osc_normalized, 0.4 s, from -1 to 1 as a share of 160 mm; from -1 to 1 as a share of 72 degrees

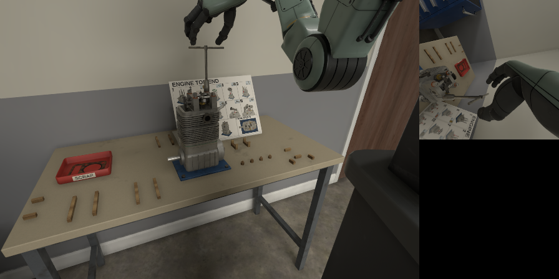R 517 287 1203, 49 38 -78, -50 86 10, 71, tips 19 11 148, 30 101 150, 8 101 149, -13 49 80. Base. Camera -214 221 1218, 89 7 -45, 8 -100 -1

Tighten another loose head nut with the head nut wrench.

[-0.002, -0.005, -0.131, 0.011, -0.020, 0.043, -0.24, 0.000, 0.000, 0.000, 0.000, 0.000, 0.000, 0.000, 0.000, 0.000, 0.000, 0.000, 0.000, 0.000, 0.000, 0.000]
